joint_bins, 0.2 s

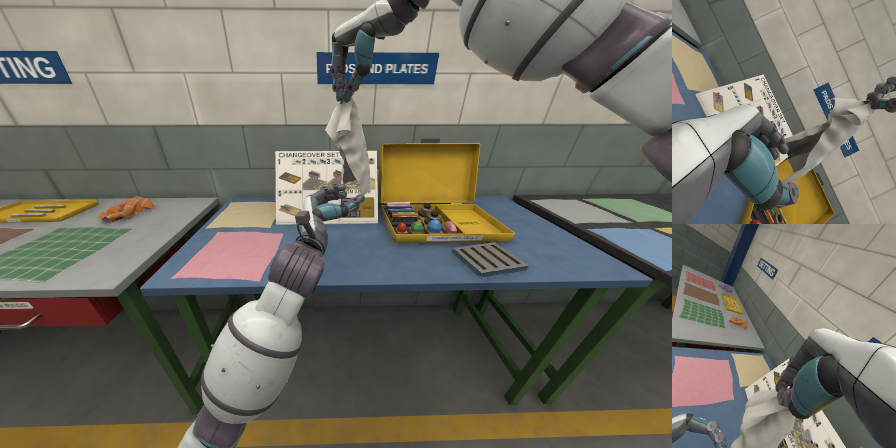R joints 141 31 -70 76 98 -68 0, 861 -19 1315, 18 20 -96, 62 74 27, 0, tips 20 52 151, 28 64 154, 5 62 154. L joints 61 9 -25 120 -9 -45 119, 804 -31 1085, 59 -79 17, -80 -60 -1, 50, tips 21 -23 153, 30 -93 154, 6 -94 155. Torso joints 325. Base. Camera 257 0 1301, 88 0 -48, 0 -100 0

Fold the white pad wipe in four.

128 128 128 128 128 128 128 0 128 128 128 128 128 128 128 128 128 136 132 119 122 120 127 142 107 128 128 128 128 128 128 128 128 128 128 128 128 128
